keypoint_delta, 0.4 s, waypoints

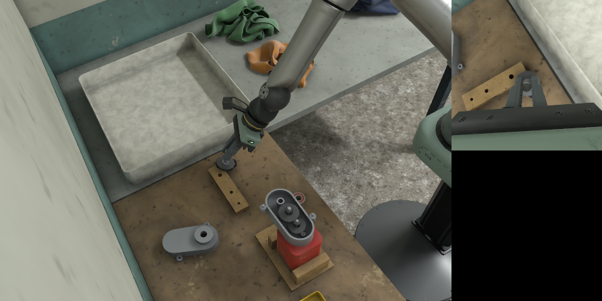R -76 924 708, -59 80 -14, -8 12 99, 14. Camera 987, -7 79 61, 100 9 0

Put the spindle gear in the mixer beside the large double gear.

R510470490499502514501498486
